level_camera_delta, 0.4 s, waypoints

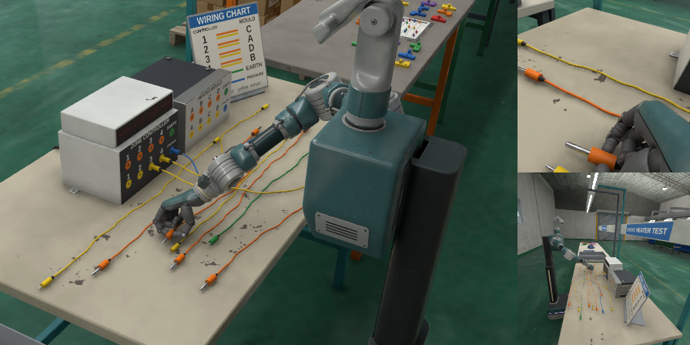R -147 1089 1413, -14 88 -45, -95 1 31, 3, tips 18 34 106, 18 59 108, 7 44 69, -10 40 61, -21 40 55. Base. Camera 1948, 4 53 85, 100 -7 0

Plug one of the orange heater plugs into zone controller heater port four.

R503435541499542497497t501508497i502490495m500500495r500501496l500500497 B500500500
